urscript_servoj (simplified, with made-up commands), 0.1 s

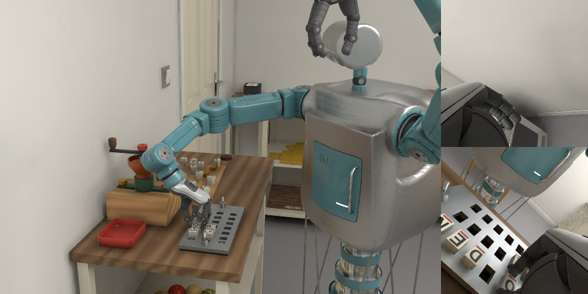R joints 94 20 -102 55 130 -88 -111, 515 -130 886, 0 1 -100, -77 64 0, 10, tips 15 29 124, 16 63 125, 7 45 64. L joints 147 41 -74 69 -90 115 -150, 451 300 1406, 0 0 -100, -100 0 0, 45, tips 15 -17 124, 21 -77 125, 4 -77 125. Torso joints 278. Base. Camera 985 899 1471, -45 -84 -30, -89 47 1
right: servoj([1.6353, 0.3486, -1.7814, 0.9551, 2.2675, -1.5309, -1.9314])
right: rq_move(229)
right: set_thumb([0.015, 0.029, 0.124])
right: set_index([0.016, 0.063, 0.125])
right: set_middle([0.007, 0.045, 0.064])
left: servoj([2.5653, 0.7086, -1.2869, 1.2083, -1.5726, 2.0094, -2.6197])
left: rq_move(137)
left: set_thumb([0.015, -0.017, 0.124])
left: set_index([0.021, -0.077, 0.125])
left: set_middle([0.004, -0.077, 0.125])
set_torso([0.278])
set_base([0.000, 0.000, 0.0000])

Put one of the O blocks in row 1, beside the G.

right: servoj([1.6322, 0.3495, -1.7806, 0.9570, 2.2664, -1.5261, -1.9280])
right: rq_move(255)
right: set_thumb([0.016, 0.032, 0.124])
right: set_index([0.016, 0.060, 0.125])
right: set_middle([0.007, 0.045, 0.063])
left: rq_move(136)
left: set_index([0.021, -0.076, 0.125])
set_base([0.000, 0.000, -0.0001])
